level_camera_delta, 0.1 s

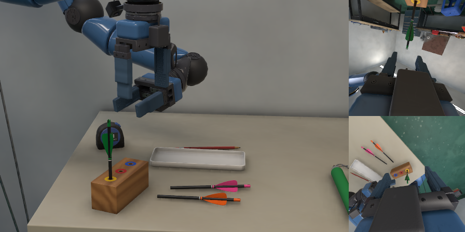R -54 274 1033, 0 100 0, -61 0 -79, 94. L -90 353 1160, -60 18 -78, 79 0 -61, 52. Camera 558, 0 31 95, 100 -1 0

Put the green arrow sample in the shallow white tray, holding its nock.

R500500500 L499500500500500501500
